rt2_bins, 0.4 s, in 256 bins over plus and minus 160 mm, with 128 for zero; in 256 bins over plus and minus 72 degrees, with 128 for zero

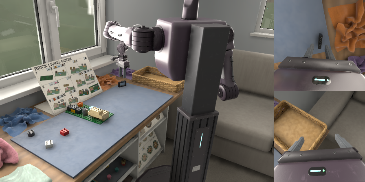R 446 -318 158, 65 -18 -74, -26 -96 0, 110. L 605 143 96, 0 0 -100, 97 26 0, 38. Base. Camera -902 640 683, 85 -35 -41, -37 -93 3

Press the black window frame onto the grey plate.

0 130 129 127 128 128 128 0 130 129 126 128 128 128 166 128 128 128
